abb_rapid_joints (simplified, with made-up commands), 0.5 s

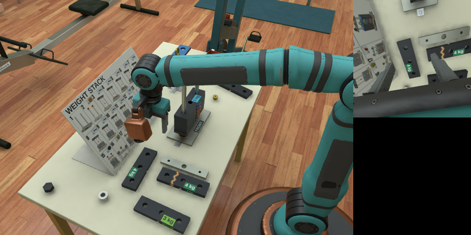R joints -54 -1 105 0 76 -82, 405 466 175, 0 0 -100, -70 -72 0, 74. Base. Camera -282 629 914, 67 -24 -71, -34 -94 0
MoveAbsJ [-53.6,-1.2,104.8,0.1,76.2,-82.4], v10, fine, tool0;
g_MoveTo 74.0;
Set_base [0.0,0.0,0.0];

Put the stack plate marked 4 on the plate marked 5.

MoveAbsJ [-59.9,5.2,109.5,0.6,64.9,-77.9], v300, fine, tool0;
Set_base [-0.2,0.1,0.0];
